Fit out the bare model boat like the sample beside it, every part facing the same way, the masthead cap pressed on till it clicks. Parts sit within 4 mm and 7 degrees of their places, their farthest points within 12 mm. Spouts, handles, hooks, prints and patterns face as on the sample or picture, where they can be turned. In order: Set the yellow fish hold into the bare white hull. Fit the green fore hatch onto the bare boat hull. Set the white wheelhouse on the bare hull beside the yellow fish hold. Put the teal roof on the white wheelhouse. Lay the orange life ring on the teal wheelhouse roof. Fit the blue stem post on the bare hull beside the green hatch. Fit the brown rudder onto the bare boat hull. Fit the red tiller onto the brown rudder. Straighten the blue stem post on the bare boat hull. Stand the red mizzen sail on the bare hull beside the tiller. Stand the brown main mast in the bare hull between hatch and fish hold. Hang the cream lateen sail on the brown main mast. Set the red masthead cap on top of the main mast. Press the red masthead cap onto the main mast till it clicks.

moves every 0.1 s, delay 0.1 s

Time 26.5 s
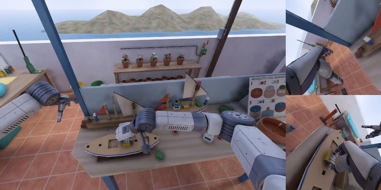C538 R481634329499596529401503487018t515523624i515569625m507544566r491540559l480537557e586584312 L397608356468595495515499401096t515512623i521394624m504394625r487393622l472396602e374576263

R500501500
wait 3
R500500500t501508498i501491498l500499501
Rt501500500i500499500l500500501
Rt500498500i500502500l500501500
R500499500t500496500i500504500l500501499
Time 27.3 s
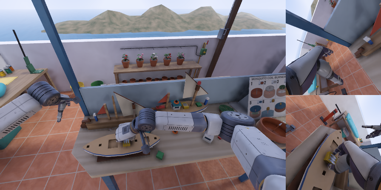C538 R481634329499596529401503487019t515522624i515569626m507544566r491540559l480537558e586584312 L397608356468595495515499401096t515512623i521394624m504394625r487393622l472396602e374576263

R500495499t500490500i500511500m500500502r500500502l500501500
R500489499t500486500i500515500m500500505r500500504l500501501
R501480497t500491500i500511500m500500506
R504472496500498500500m500500505r499501503l500500501
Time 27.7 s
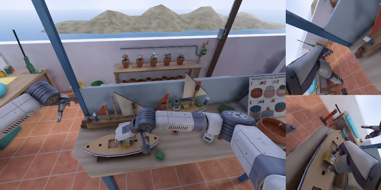C538 R481633329499596529401503487035t515512624i515581626m507543568r491540561l479538558e586584313 L397608356468595495515499401096t515512623i521394624m504394625r487393622l472396602e374576263

R515474494500492501500r500500502l500500501
R527481492500486501500r500500502
R537491492500482501500m499500501r500500502
R540497492500480501500
